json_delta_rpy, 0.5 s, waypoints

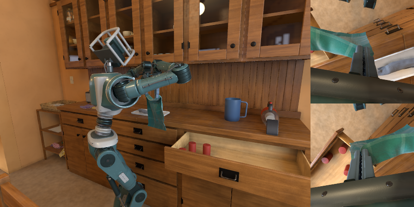R 306 -92 423, -7 0 -100, -1 100 0, 2. L 304 90 424, -7 0 -100, 0 100 0, 2. Base. Camera -184 -1099 599, 42 89 -20, 90 -43 -3

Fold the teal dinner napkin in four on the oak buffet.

{"right": {"position": {"x": -0.5, "y": 0.6, "z": 0.3}, "rotation": {"roll": -0.1, "pitch": -0.1, "yaw": 0.0}, "grip": 0.03}, "left": {"position": {"x": -0.4, "y": 0.4, "z": 0.2}, "rotation": {"roll": -0.2, "pitch": 0.0, "yaw": 0.0}, "grip": 0.03}, "base": {"forward": -28.5, "left": 69.3, "turn_left": 7.7}}
